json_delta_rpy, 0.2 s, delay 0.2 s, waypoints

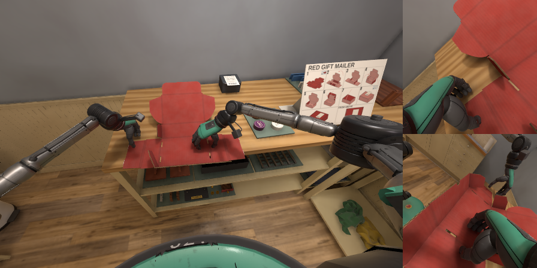R 478 -95 17, 1 0 -100, 4 100 0, 47, tips 17 17 124, 21 78 125, 4 80 125, -12 83 122, -27 85 109. L 548 215 36, -15 1 -99, -99 7 15, 58, tips 15 -10 124, 21 -84 125, 4 -83 126, -13 -83 122, -27 -86 110. Base. Head -9 47. Camera 86 -12 546, 66 -10 -75, -15 -99 0

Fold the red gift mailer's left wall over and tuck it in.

{"right": {"position": {"x": -2.3, "y": -3.7, "z": -15.4}, "rotation": {"roll": -1.0, "pitch": 0.3, "yaw": 0.1}, "grip": 0.56, "thumb": {"thumb_x": -2.0, "thumb_y": -3.4, "thumb_z": 0.3}, "index": {"index_x": 0.5, "index_y": 3.9, "index_z": 0.8}, "middle": {"middle_x": 0.1, "middle_y": 1.5, "middle_z": 0.9}, "ring": {"ring_x": 0.0, "ring_y": 0.4, "ring_z": 0.0}, "little": {"little_x": -0.1, "little_y": -0.3, "little_z": 0.0}}, "left": {"position": {"x": 6.6, "y": -0.3, "z": -24.1}, "rotation": {"roll": 0.1, "pitch": 0.0, "yaw": 0.2}, "grip": 0.61, "thumb": {"thumb_x": -0.2, "thumb_y": 0.3, "thumb_z": 0.0}, "index": {"index_x": 0.0, "index_y": -0.2, "index_z": 0.0}, "middle": {"middle_x": 0.0, "middle_y": -0.1, "middle_z": 0.0}, "ring": {"ring_x": 0.0, "ring_y": -0.2, "ring_z": 0.0}, "little": {"little_x": 0.1, "little_y": 0.0, "little_z": 0.0}}, "base": {"forward": 0.6, "left": -0.3, "turn_left": 0.0}}
